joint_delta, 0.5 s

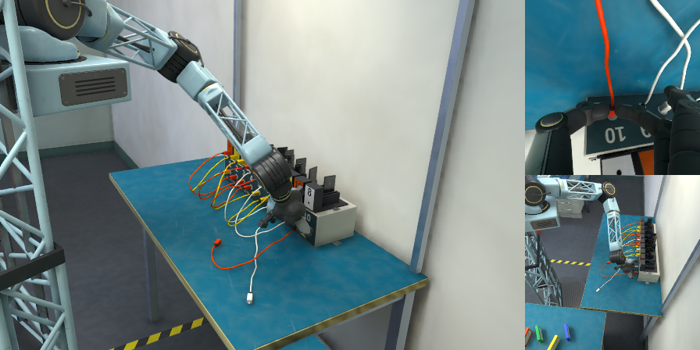R joints -21 104 -51 107 -27 -70 -6, 645 -249 852, 54 1 -84, 27 95 18, 6, tips 0 -16 158, 30 95 176, 0 13 160, -30 95 176. Torso joints 842. Camera -370 -868 1493, 74 56 -37, 61 -79 4

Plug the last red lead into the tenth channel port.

R503501498488501504499494t500515490i500501500m500476484r500500499
